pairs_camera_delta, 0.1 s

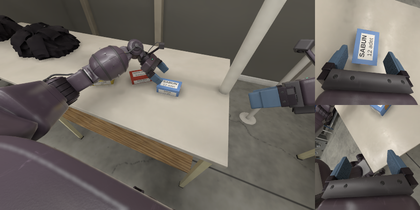R 270 -19 316, -69 15 70, 69 -15 71, 94. L 23 -152 595, 74 60 31, -32 72 -62, 94. Camera 1296, 0 -66 -75

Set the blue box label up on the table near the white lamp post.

R: position x=+0 y=+0 z=+0 | L: position x=+3 y=+4 z=+3
